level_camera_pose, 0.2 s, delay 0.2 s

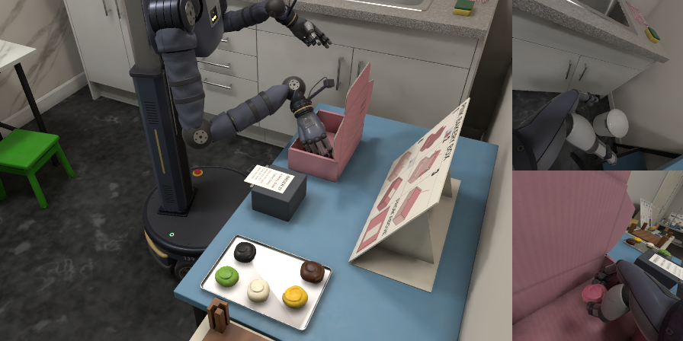R 190 855 1091, 42 90 -12, 4 -16 -99, 33, tips 15 22 124, 24 69 126, 7 70 125, -10 40 65, -22 39 58. L 228 757 1639, 64 50 -58, -40 -42 -81, 96, tips 15 12 123, 24 -105 124, 6 -106 125, -10 -40 66, -22 -39 60. Base. Camera 890, -2 64 77, 100 3 0
R548714523542590488504484401033t500500500i500500500m500500500r500500500l500500500 L557689660564550442460458419096t500500500i500500500m500500500r500500500l500500500 B500500500

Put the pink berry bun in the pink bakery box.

R548717523542590488505484401031t500501500 Ll501500501
